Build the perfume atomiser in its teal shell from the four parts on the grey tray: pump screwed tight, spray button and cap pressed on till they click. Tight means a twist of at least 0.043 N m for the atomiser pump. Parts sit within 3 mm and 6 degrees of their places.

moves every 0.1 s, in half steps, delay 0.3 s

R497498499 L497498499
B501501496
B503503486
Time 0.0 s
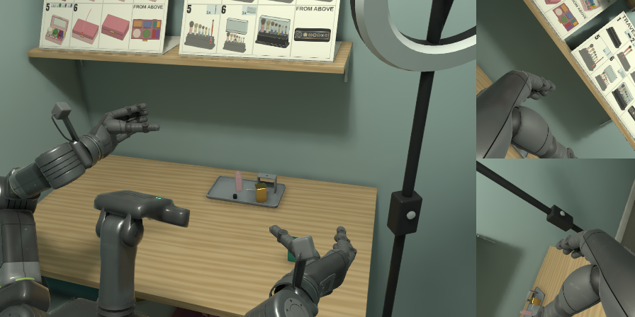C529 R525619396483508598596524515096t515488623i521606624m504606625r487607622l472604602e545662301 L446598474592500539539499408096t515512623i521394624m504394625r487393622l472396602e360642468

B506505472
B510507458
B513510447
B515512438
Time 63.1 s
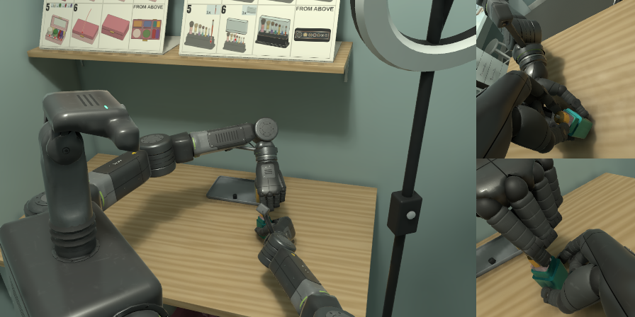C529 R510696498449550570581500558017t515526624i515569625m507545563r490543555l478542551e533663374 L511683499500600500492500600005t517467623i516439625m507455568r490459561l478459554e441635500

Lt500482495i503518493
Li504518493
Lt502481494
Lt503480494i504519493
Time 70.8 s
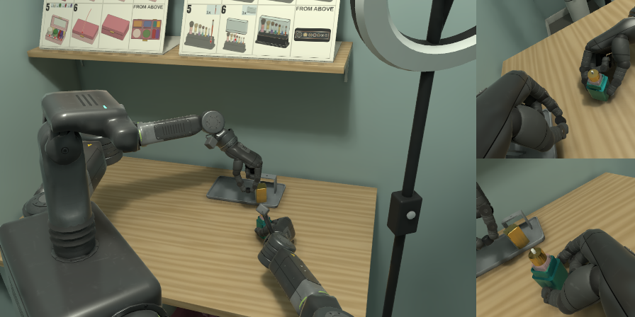C529 R510696498449550570581500559017t515526624i515569625m507545563r490543555l478542551e533663374 L503676515498599486401500516003t516467624i516442626m507456566r490458559l478459553e406630510

L517500456499502498500
L508500478
hold
hold
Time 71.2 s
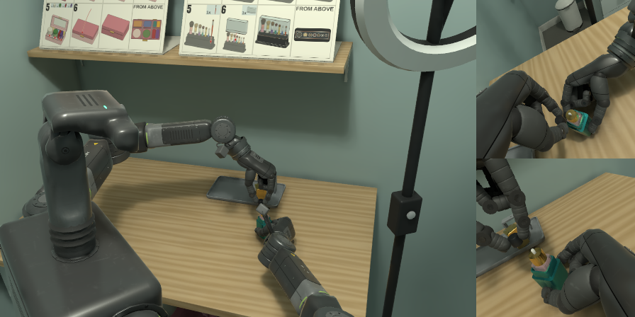C529 R510696498449550570581500559017t515525624i515568625m507545563r490543555l478542551e533663374 L510675500498599486402500520003t516467624i516442626m507456566r490458559l478459553e411630509

hold
hold
L500500500
hold
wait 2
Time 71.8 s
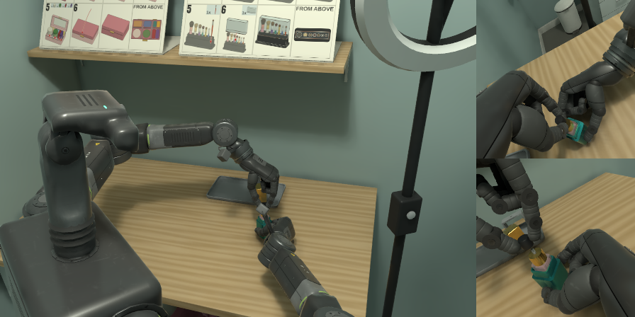C529 R510696498449550570581500559017t515525624i515568625m507545563r490543555l478542551e533663374 L510676499498599486402501520003t516467624i516442626m507456566r490458559l478459553e411630509

L499500498498500501500
L500504500495500497500
L500506500494500496500
L499508498
L499508498497500499500
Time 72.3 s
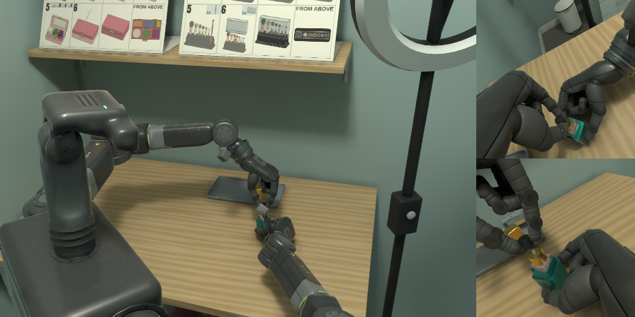C529 R510696498449550570581500559017t515525624i515569625m507545563r490543555l478542551e533663374 L511676499498599485402501520003t516467624i516442626m507456566r490458559l478459553e411631509

L499508498
L499506498
Le502494499
hold
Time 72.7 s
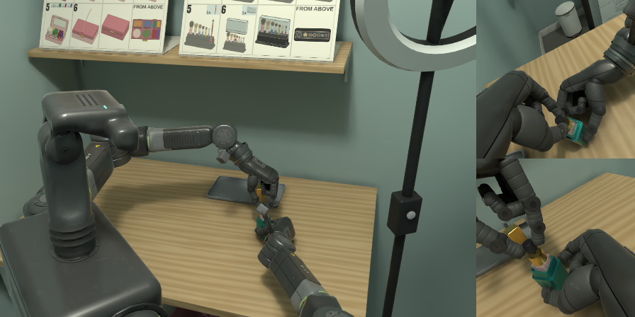C529 R510696498449550570581500559017t515525624i515569625m507545563r490543555l478542551e533663374 L511678499500598482402504520003t516467624i516442626m507456566r490458559l478459553e410632509

Lt500494499i501506498m500500501
Rt501522493 Lm499500500
Lt500497499i501503499m499500500
Lt500500499i500499500m500500499
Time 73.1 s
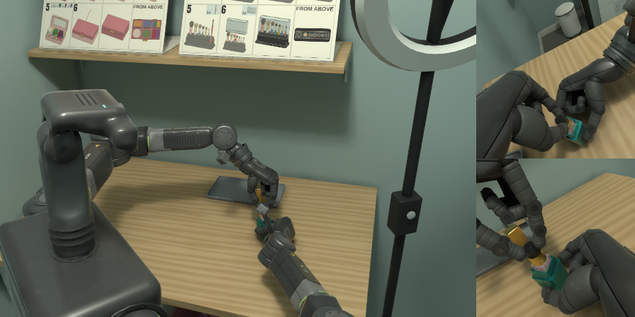C529 R510696498449550570581500559017t515526624i515569625m507545563r490543555l478542551e533662374 L511679499500598482402504520003t516467624i516442626m507456566r490458559l478459553e410631509

Lt500501500m501500500
Lt500502500i499498500
Lt500502500i499498500
Lt500503500i499497500
Li499495500m500500502r500500502l500500502
Lt500501500m499499503r500500503l500500503
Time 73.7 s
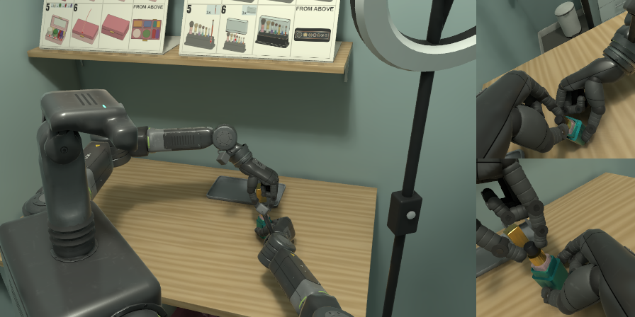C529 R510696498449550570581500559017t515526624i515569625m507545563r490543555l478542551e533662374 L511679499500598482402504520006t515469624i516441625m507456566r490458559l478459553e410632509

Li500497500m499499504r500500503l500500503
Lr500500503
L499488498m500500502l500500502
L499474498m500500502r500500502
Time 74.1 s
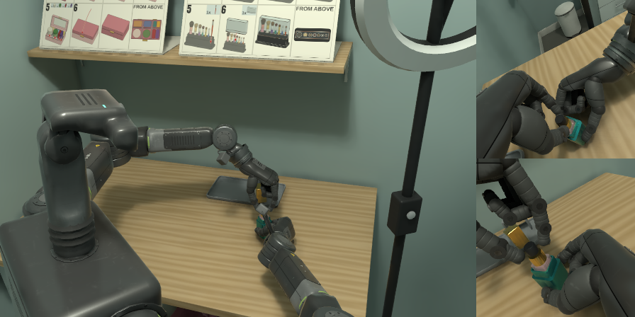C529 R510696498449550570581500559017t515526624i515569625m507545563r490543555l478542551e533662374 L511679499500598482402504520011t515471624i515436626m507455569r490458561l478459555e410632509

L495470497504500499500m500500502r500500502
L485482501507500496500l500501501
L476496504508500493500m500500501r500501501
L474502504508498493500m500501501
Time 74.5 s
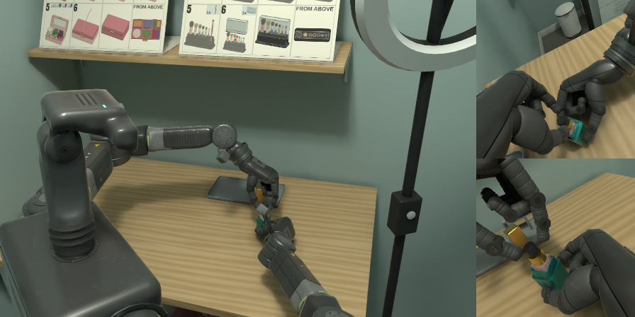C529 R510696498449550570581500559017t515526624i515569625m507545563r490543555l478542551e533662374 L511676499500598482402504520011t515471624i515435626m506455572r490458564l478459558e410630509

L482500502506498494500r500501501l501500501
L491498499m500501501
L497498499502500499500l501500501
Lm500500501
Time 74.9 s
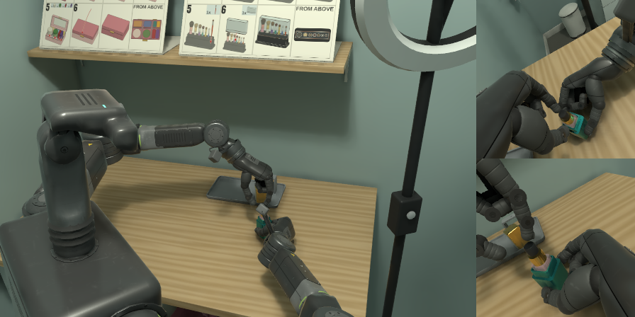C529 R510696498449550570581500559016t515526624i515569625m507545563r490543555l478542551e533662374 L506675500505599488402508519011t515471624i515435626m506456573r490459565l478460559e403630510

hold
hold
hold
hold
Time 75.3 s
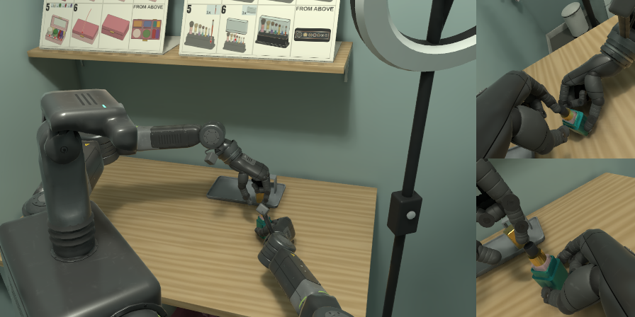C529 R510696498449550570581500559016t515526624i515569625m507545563r490543555l478542551e533662374 L506675501506599489402508519011t515471624i515435626m506456574r490460566l479460560e402630510

L501502497
L499504498
L499506498
L497506499
L497510499
L497512499
Li499500500
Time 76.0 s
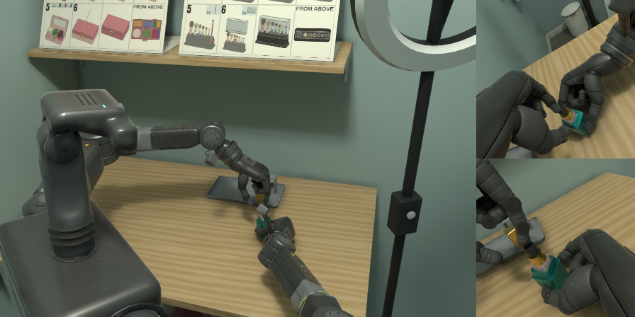C529 R510696498449550570581500559016t515526624i515569625m507545563r490543555l478542551e533662374 L506676501506599489402508519011t515471624i515435625m506456574r490460566l479460560e402631510

L496522499
L492538501i499500500
L490546501
hold
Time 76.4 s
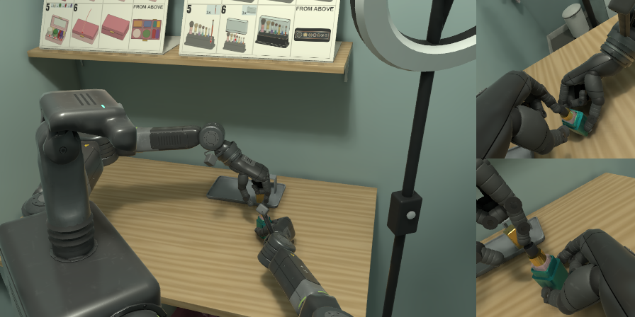C529 R510696498449550570581500559016t515526624i515569625m507545563r490543555l478542551e533662374 L506676501507599489402509519010t515471624i515435625m506456574r490460566l479460560e402631510

L489542499
hold
Li500501501
L493536498
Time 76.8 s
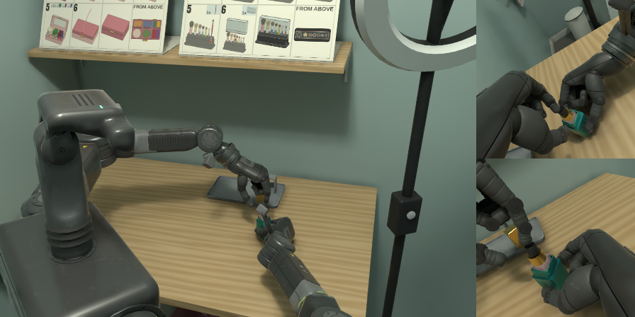C529 R510696498449550570581500558016t515526624i515569625m507545563r490543555l478542551e533663375 L506677501510599488403512519011t515471624i515435625m506456574r490460566l479460560e401632510

L495526497
L497516497
L499506496501502510500i500502501
L501496496
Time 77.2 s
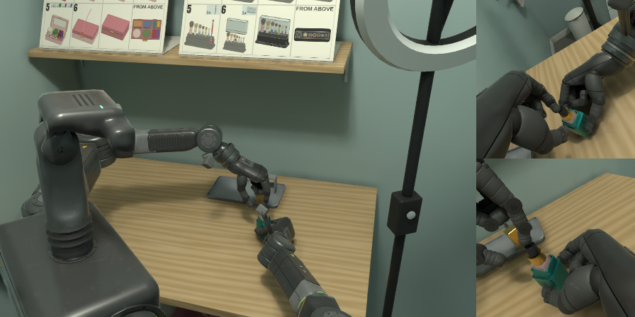C529 R510696498449550570581500558016t515526624i515569625m507545563r490543555l478542551e533663375 L505677501510599488403512519011t515471624i515434625m506456574r490460566l479460560e401632510

L501488496e511486501
L501484496501500502500
hold
L499494498i500499499
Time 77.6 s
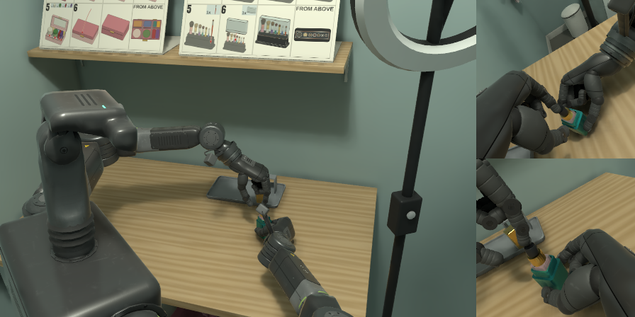C529 R510696498449550570581500559016t515526624i515569625m507545563r490543555l478542551e533663374 L506675501506599489402508520010t515471624i515436626m506456574r490460566l479460560e402631510

hold
hold
L509498495t500501500i500498500
L518498492
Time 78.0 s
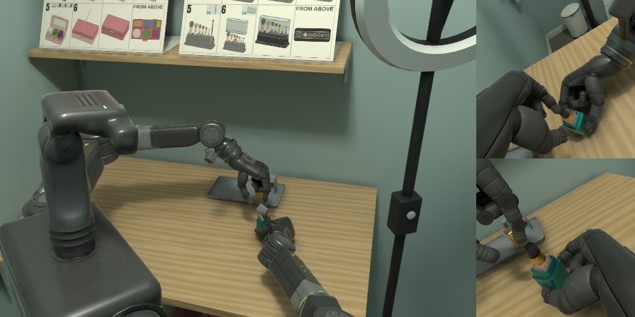C529 R510696498449550570581500559016t515526624i515569625m507545563r490543555l478542551e533663374 L505675501506599489402508520010t515471624i515436625m506456574r490460566l479460560e402630510

L522498490
L520498491
L513504494
L505512496
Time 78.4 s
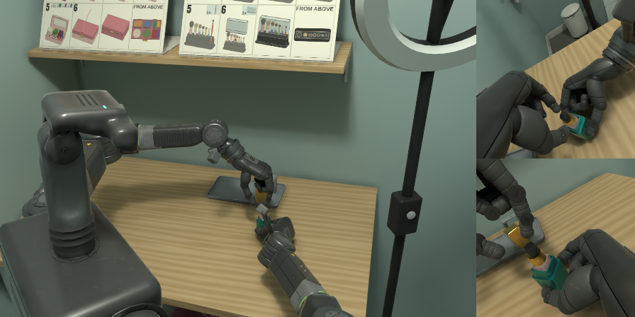C529 R510696498449550570581500559016t515526624i515569625m507545563r490543555l478542551e533663374 L509674499506599489402508520012t515472624i515434625m506456574r490460566l479460560e405630510

L499516498
L499514498
L499514498
L499512498
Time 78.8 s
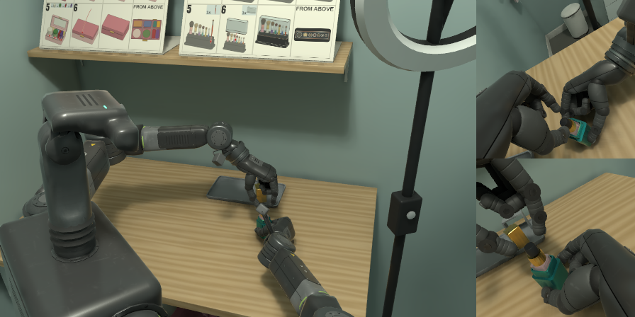C529 R510696498449550570581500559016t515526624i515569625m507545563r490543555l478542551e533663374 L510677499506599488402508520012t515472624i515434625m506456574r490460566l479460560e407631510

L499508498
hold
Rt501521494
Lt500498500i500502500
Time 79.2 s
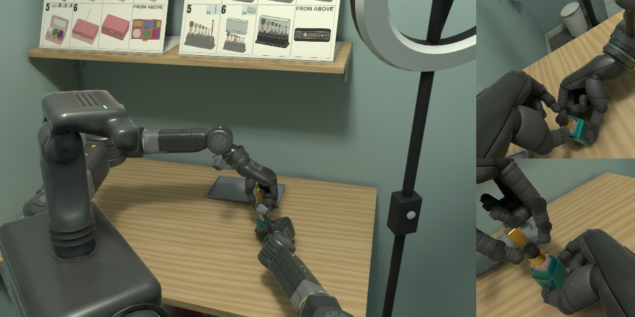C529 R510696498449550570581500559016t515526624i515569625m507545563r490543555l478542551e533663374 L510679499506599489402508520012t515472624i515434625m506456574r490460566l479460560e407632510

Lt500496500i500504500
Li500504500
Lt499497500i500505500
Lt500497500i501505500
Li501505500
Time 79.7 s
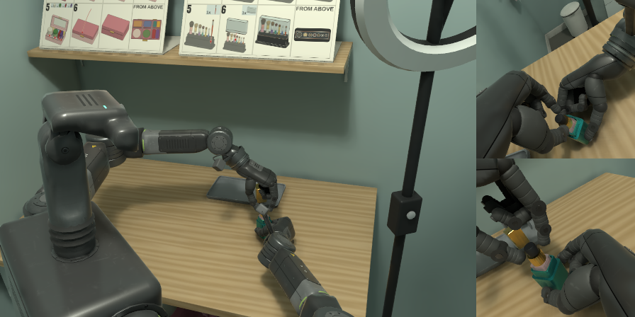C529 R510696498449550570581500559017t515526624i515569625m507545563r490543555l478542551e533663374 L510680499506599489402508520007t515469624i515437625m506456574r490460566l479460560e407632510

Lt500499500i500505500
Lt500498500i500504499m500500499
Lt501493498i501507497m500500497r500500497l500500498
Lt501490497i501509496
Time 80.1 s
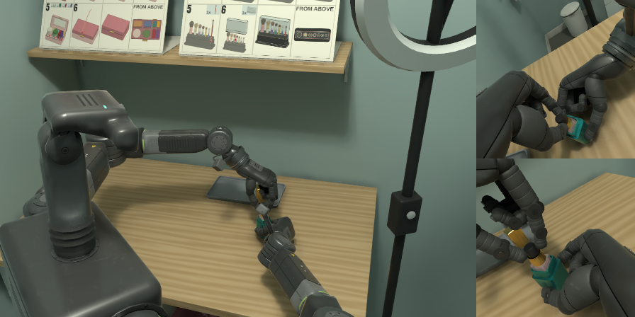C529 R510696498449550570581500559017t515526624i515569625m507545563r490543555l478542551e533663374 L510680499506599489402508520004t515468624i516442626m506456574r490460566l479460560e407632510

Lt501489497i501508497m500500497r500500497l501500497
Lt501489497i502509497m500500497r500500497
Lt501489497m500500497l501500498
Lt501493498i501506498m500500497r500500497l500500498
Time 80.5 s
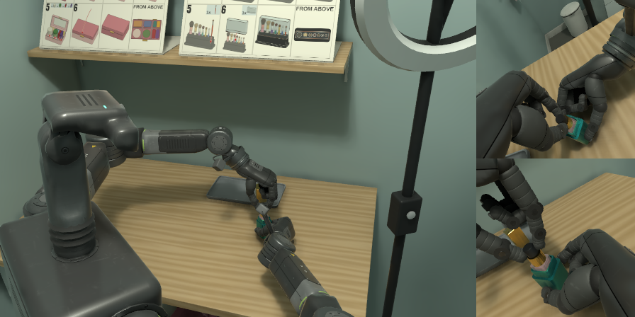C529 R510696498449550570581500559017t515526624i515569625m507545563r490543555l478542551e533663374 L510680499506599489402508520002t515467624i516443625m506456571r490460563l479460557e407632510

L499496498t501495499i500504499m500500497l500500498
L499492498m500500497r499499498
L499488498l500499499
L499484498m500500499
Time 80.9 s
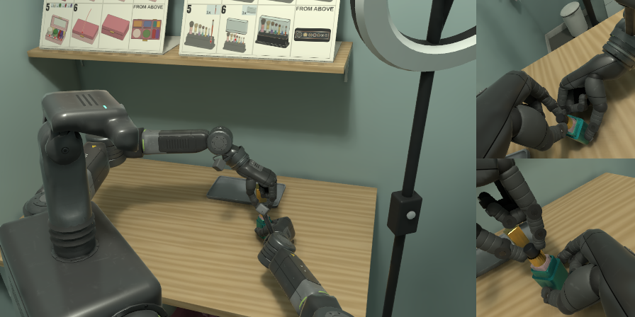C529 R510696498449550570581500559017t515526624i515569625m507545563r490543555l478542551e533663374 L510680499506599489402508520002t515467624i516443625m507456567r491460560l479460555e407632510

L501480497
L501486497
hold
Lm500500501
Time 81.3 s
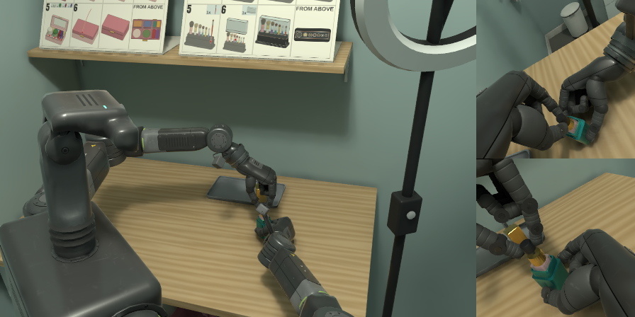C529 R510696498449550570581500559017t515526624i515569625m507545563r490543555l478542551e533663374 L510677499506599489402508520002t515467624i516442625m507456566r490459559l479459554e407631510

hold
hold
L499502498501500502500
L500506500
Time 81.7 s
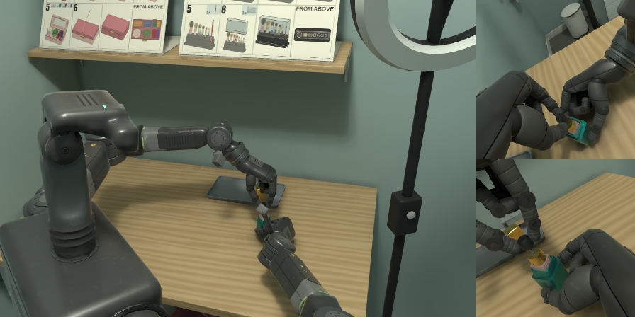C529 R510696498449550570581500559017t515526624i515569625m507545563r490543555l478542551e533663374 L510676499506599489402508520002t515466624i516442625m507456566r490459559l479459554e407631510

L500508500501500502500
L499508498
L499508498
L499508498
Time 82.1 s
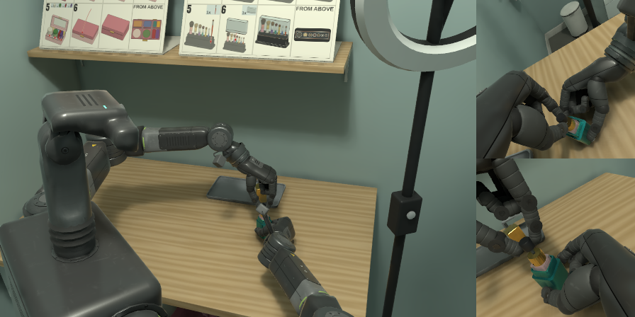C529 R510696498449550570581500559017t515526624i515569625m507545563r490543555l478542551e533663374 L510678500504599489402507520002t515466624i516442625m507456567r490459559l479459554e407631510

L499504498
hold
hold
hold
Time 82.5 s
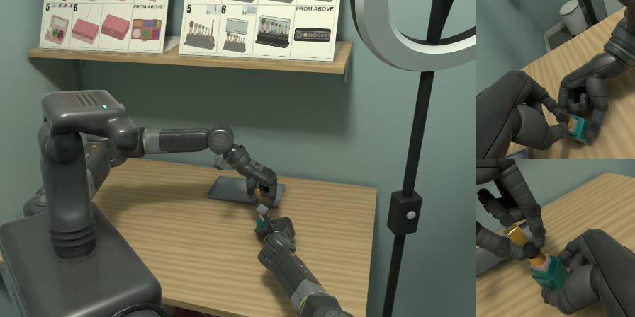C529 R510696498449550570581500559017t515526624i515569625m507545563r490543555l478542551e533663374 L510680500504599489402507520002t515466624i516442625m507456567r490459559l479459554e408632510

Lt500497499i501504499
Lt500499500i500501500
Lt500501500i500499500
Lt500501500i500499500
Lt500502500i500498500
Lt500503500i499497500
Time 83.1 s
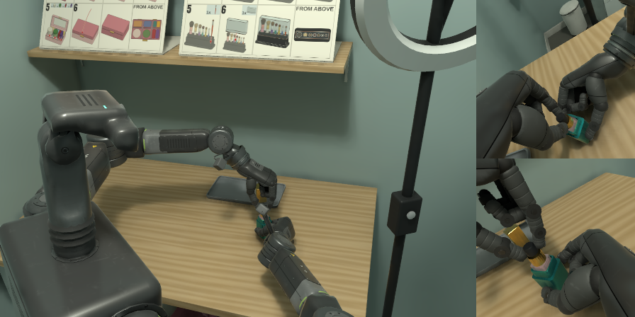C529 R510696498449550570581500559017t515526624i515569625m507545563r490543555l478542551e533663374 L510680500504599489402507520004t515467624i516441626m507456567r490459559l479459554e408632510

Lt500504500i499495500
Lt500502500m500500502r500500502l500500502
Li500497500m500499503r500500504l500500503
Lm500499504
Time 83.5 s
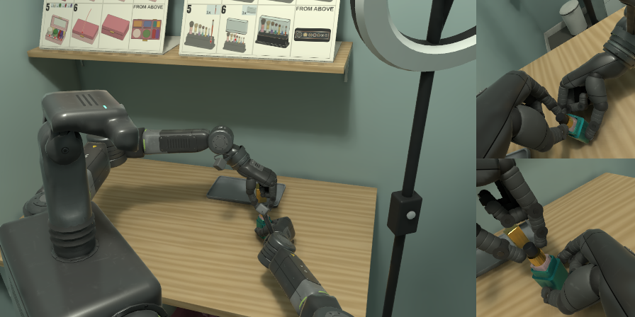C529 R510696498449550570581500559017t515526624i515569625m507545563r490543555l478542551e533663374 L510680500504599489402506520009t515471624i515438626m507456567r490459559l479459554e408632510

L499494498m500500502r500499503
L499478498m499500502r500500502l500500502e500486500
L499464496m499500502r500500502
L489470497m500500502
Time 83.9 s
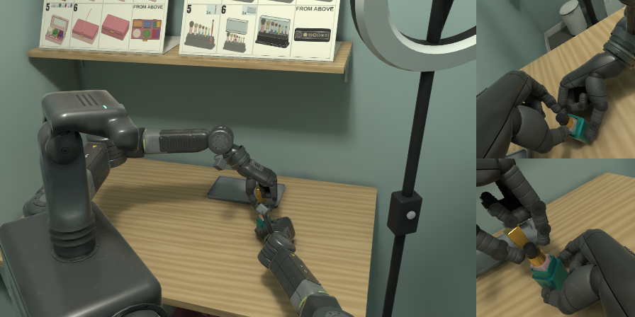C529 R510696498449550570581500559017t515526624i515569625m507545563r490543555l478542551e533663374 L510679500504599489402506520011t515471624i515435626m507455571r490459563l478459557e407632510

L479488501r500500501l500501501
L475498502499500498500m500501501r500501501
L477500501m500501501l501501501
L485500499499500498500m500501501
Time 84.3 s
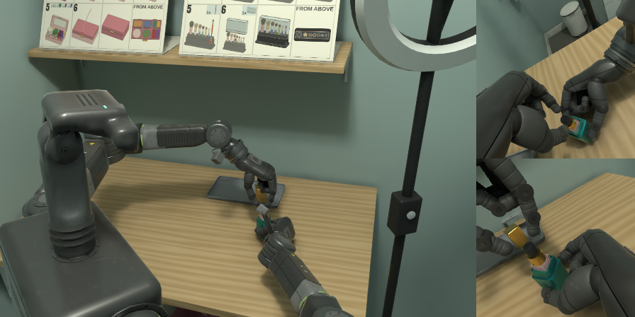C529 R510696498449550570581500559017t515526624i515569625m507545563r490543555l478542551e533663374 L508675500504599489402507520011t515471624i516435626m506455573r490459565l478460558e405630510

Lm500500501
hold
hold
hold
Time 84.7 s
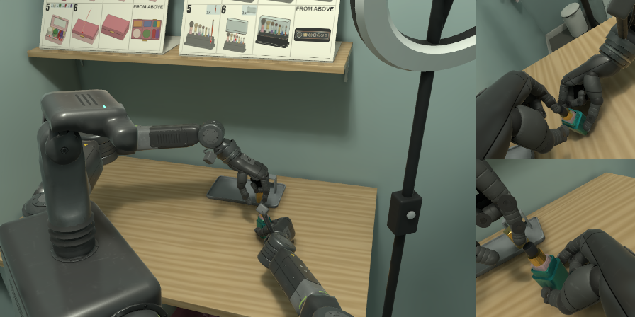C529 R510696498449550570581500559017t515526624i515569625m507545563r490543555l478542551e533663374 L505675500506599488402508520010t515471624i516435626m506456574r490460566l479461559e401630510

L500498500
hold
L499500498
L501504497
L499506498
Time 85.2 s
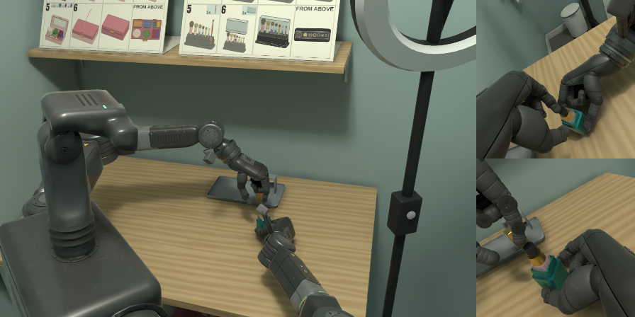C529 R510696498449550570581500559017t515526624i515569625m507545563r490543555l478542551e533663374 L505675501506599488402508520010t515471624i516435626m506456574r490460566l479461559e402630510

L499506498
L497506499
L497510499i499500500
hold
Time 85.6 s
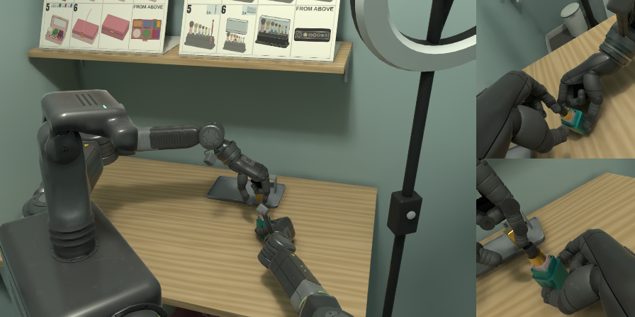C529 R510696498449550570581500559017t515526624i515569625m507545563r490543555l478542551e533663374 L505676501506599488402508520010t515471624i516435626m506456574r490460566l479461559e402631510

L496514499
L494528500
L490542501
L490544501i499499500
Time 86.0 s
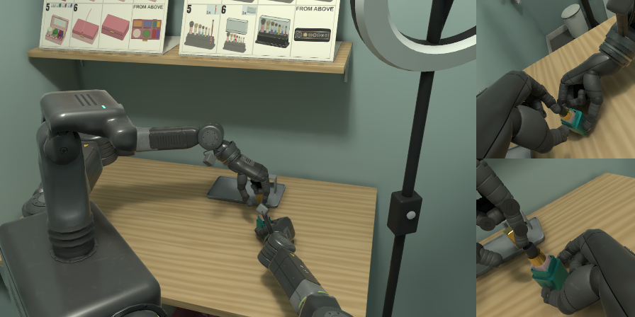C529 R510696498449550570581500559016t515526624i515569625m507545563r490543555l478542551e533663374 L505676501507599488402510520010t515471624i515436625m506456574r490460566l479461559e401631510

Li499498500
hold
Li499499501
hold
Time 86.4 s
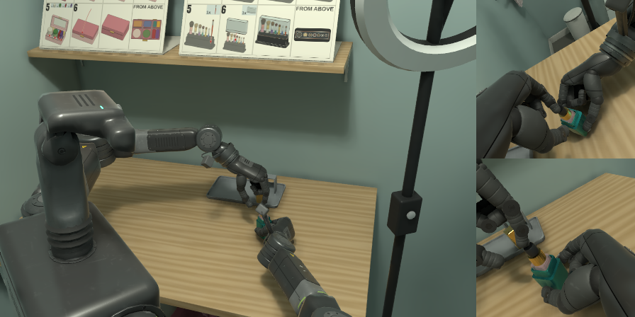C529 R510696498449550570581500558016t515526624i515569625m507545563r490543555l478542551e533663375 L505677500510599488403512520010t515471624i515435624m506456574r490460566l479461559e400632510

L494530500i499499502
L496520499
L498510501
L500502500
L501492497
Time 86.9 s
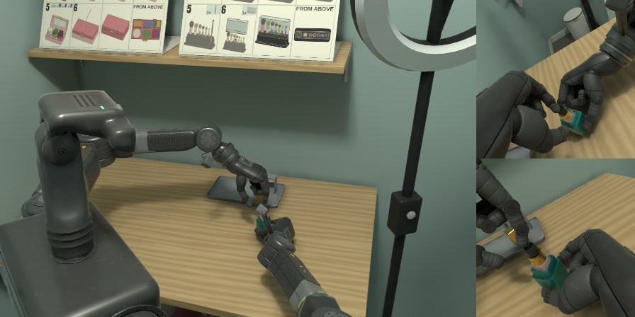C529 R510696498449550570581500558016t515526624i515569625m507545563r490543555l478542551e533663375 L505677500509599488403511520010t515471624i515435625m506456574r490460566l479461559e400632510

L501482497501496504500t500503500i500497501
L499472504497488503500t500508500i500492500e500480500
L497470511492480503500t500513500i500489499
L496480520491472503500i500491499
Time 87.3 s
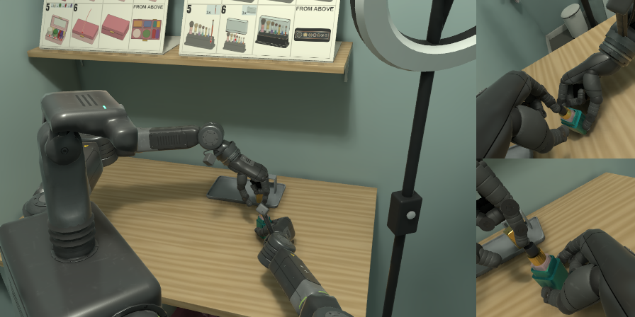C529 R510696498449550570581500559016t515526624i515569625m507545563r490543555l478542551e533663374 L505675501506599488402508518013t515473624i515432626m506456574r490460566l479461559e401631510

L494490525488466502500
L492494528487464500500
L492494528487464500500
L495496529487464500500
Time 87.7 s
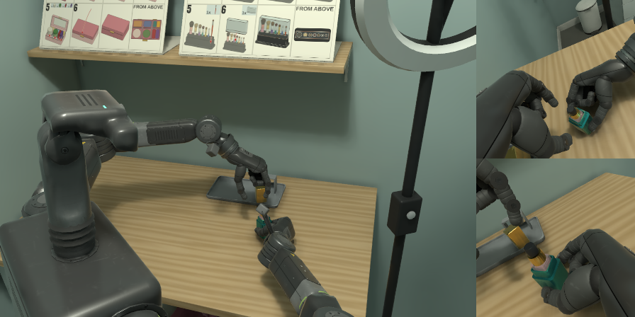C529 R510696498449550570581500559016t515526624i515569625m507545563r490543555l478542551e533663374 L504671506508598481400507495030t515484624i515422625m506456574r490460566l479461559e399628510

L495498529487464498500
L492500528487464498500
L492500528487464498500
L494498527488464496500
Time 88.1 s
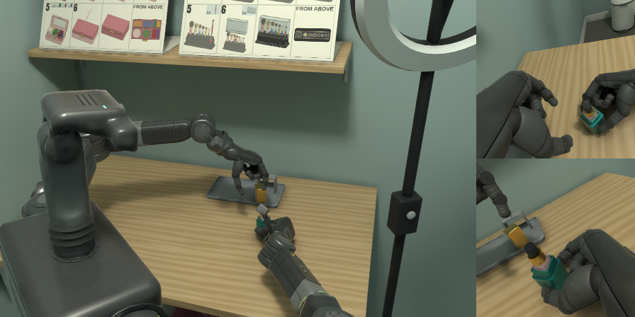C529 R510696498449550570581500559016t515526624i515569625m507545563r490543555l478542551e533663374 L503671512515596474405506468030t515484624i515422625m506456574r490460566l479461559e395628510

L494500527488464496500e487494498
L492500528489464493500
L492500526489464493500
L494504525489464493500
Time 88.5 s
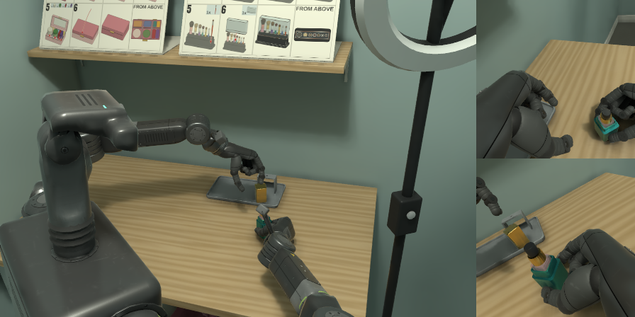C529 R510696498449550570581500559016t515526624i515569625m507545563r490543555l478542551e533663374 L502671518525592470417504444030t515484624i515422625m506456574r490460566l479461559e392628509

L494504527489464493500
L494504525490464491500
L496502525490464491500
L496502525492464490500
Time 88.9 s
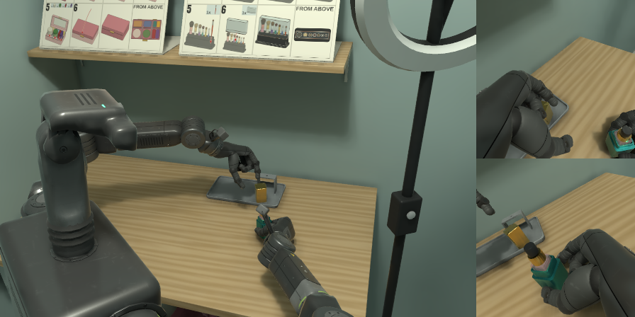C529 R510696498449550570581500559016t515526624i515569625m507545563r490543555l478542551e533662374 L501672525538588472435503424030t515484624i515422625m506456574r490460566l479461559e389628509

L496506525492464490500
L496506525492464488500
L496506525494464487500
L497510522494464487500
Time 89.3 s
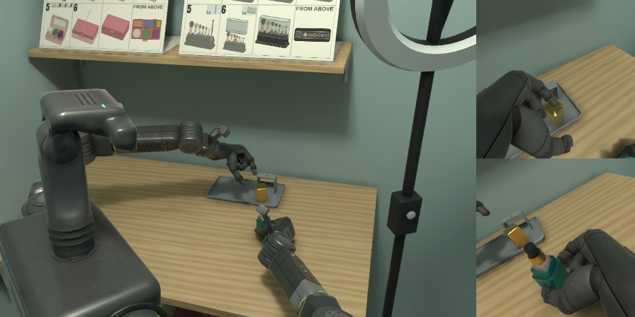C529 R510696498449550570581500559016t515526624i515569625m507545563r490543555l478542551e533662374 L501673530549584477455502411030t515484624i515422625m506456574r490460566l479461559e387630508

L501512521496464487500e507506502
L502512518496464487500
L503514516497464486500
L506520513497464486500
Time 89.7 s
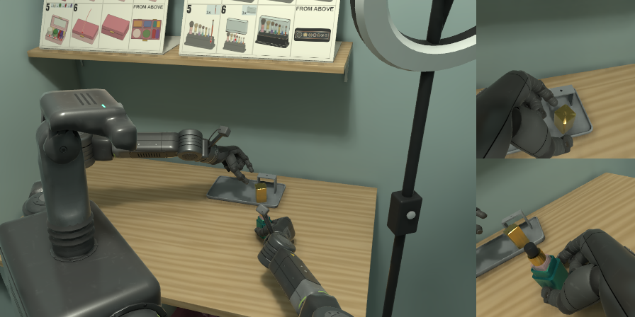C529 R510696498449550570581500559016t515526624i515569625m507545563r490543555l478542551e533663374 L501675536563577490483501401030t515484624i515422625m506456574r490460566l479461559e387632509

L509520508498466488500
L505512503499478492500
hold
L499498498500498500500
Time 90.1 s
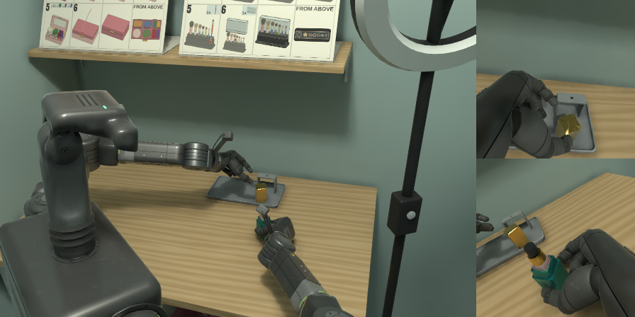C529 R510696498449550570581500559016t515526624i515569625m507545563r490543555l478542551e533663374 L502679540570571505508500400030t515484624i515422625m506456574r490460566l479461559e392636509

hold
hold
L508514499
L515532501
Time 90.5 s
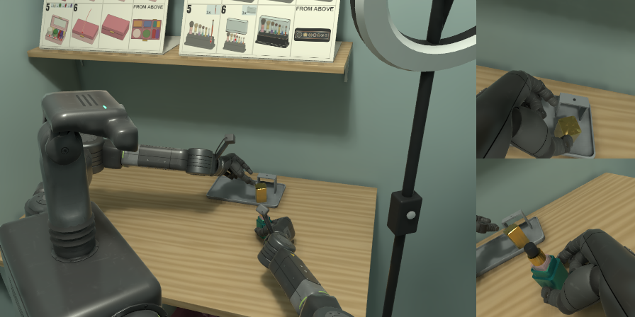C529 R510696498449550570581500559016t515526624i515569625m507545563r490543555l478542551e533663374 L502680540571570507510500400030t515484624i515422625m506456574r490460566l479461559e393636509

L517538501
L515532499
L515528499
L515524499501498502500t500497500i500503500
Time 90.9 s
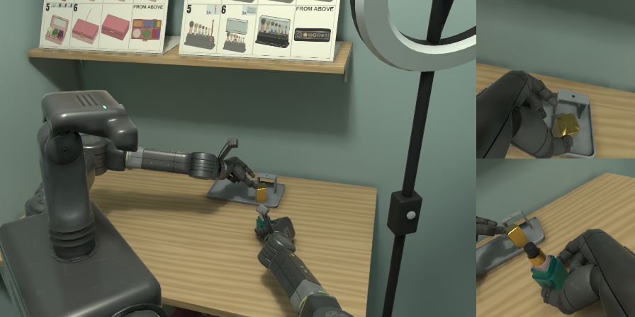C529 R510696498449550570581500559016t515526624i515569625m507545563r490543555l478542551e533663374 L505685541571571507510500400030t515484624i515422625m506456574r490460566l479461559e396639509

L512518498t500494500i500505500e519504500
L508514497i500505500e513502500
L504506499t500496500i500505500e506502500
Lt500496500i500505500e502502499
